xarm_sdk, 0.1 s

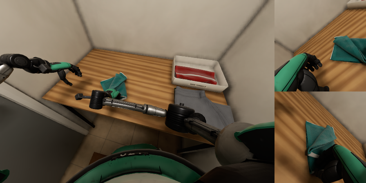R 417 97 26, 1 0 -100, 97 -23 0, 11, tips 16 35 124, 21 61 126, 4 61 126, -12 62 121, -28 63 110. L 517 286 148, 1 -8 -100, -88 48 -5, 58, tips 14 -10 124, 21 -83 125, 4 -83 125, -13 -83 121, -28 -86 110. Base. Head -7 49. Camera 101 -31 529, 59 -7 -80, -12 -99 -1
right.set_servo_cartesian([416.8, 96.7, 25.7, 179.7, -0.3, 76.5])
right.set_gripper_position(99)
right.move_thumb(16.4, 34.7, 123.7)
right.move_index(21.2, 61.0, 125.9)
right.move_middle(4.1, 60.9, 125.8)
right.move_ring(-12.4, 61.6, 121.3)
right.move_little(-27.9, 63.1, 109.5)
left.set_servo_cartesian([517.2, 286.2, 148.4, -177.1, -3.6, -118.7])
left.set_gripper_position(509)
left.move_thumb(14.5, -10.4, 124.3)
left.move_index(21.3, -82.7, 125.3)
left.move_middle(3.8, -83.1, 125.4)
left.move_ring(-12.7, -83.5, 121.4)
left.move_little(-27.8, -85.6, 109.6)
base.move(0.0, 0.0, 0.0)
head.move(-6.8, 48.8)

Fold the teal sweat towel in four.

right.set_servo_cartesian([415.9, 95.7, 23.9, 180.2, -0.3, 77.1])
right.set_gripper_position(123)
right.move_thumb(15.2, 31.5, 124.7)
right.move_index(21.2, 61.2, 125.9)
right.move_middle(4.1, 60.8, 125.9)
right.move_ring(-12.4, 62.1, 121.3)
right.move_little(-27.8, 63.0, 109.6)
left.set_servo_cartesian([517.3, 286.1, 148.3, -177.1, -3.7, -118.7])
left.set_gripper_position(513)
left.move_thumb(14.6, -10.9, 124.3)
left.move_index(21.2, -82.2, 125.3)
left.move_middle(3.9, -83.3, 125.5)
left.move_little(-27.6, -85.1, 109.6)
